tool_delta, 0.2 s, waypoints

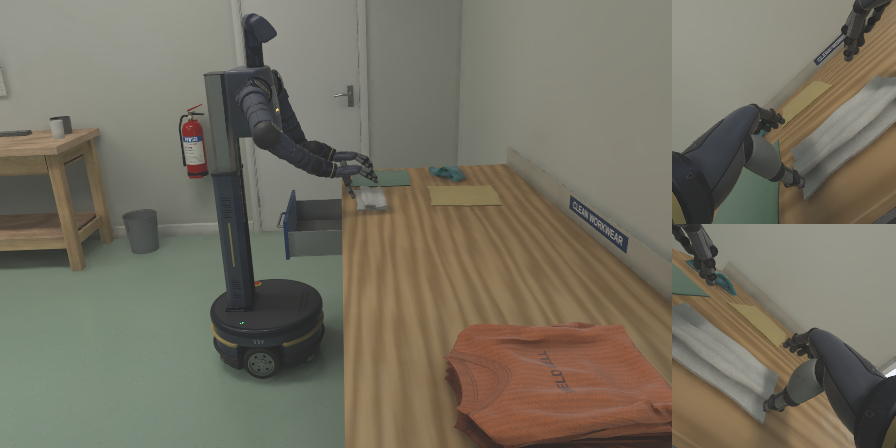R 80 606 2070, 54 84 5, 83 -54 15, 90, tips 15 -6 125, 21 99 126, 4 99 125, -13 100 122, -27 97 106. L 76 607 2274, 54 84 -6, -82 54 20, 90, tips 15 6 125, 21 -99 126, 4 -99 125, -13 -100 122, -27 -98 106. Base. Camera 1490, -2 34 94, 100 4 0

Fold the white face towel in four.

R505502498515502497499t500500500i500500500m500500500r500500500l499503499 L505498498485504503501t500500500i500500500m500500500r500500500l500498499 B500500500
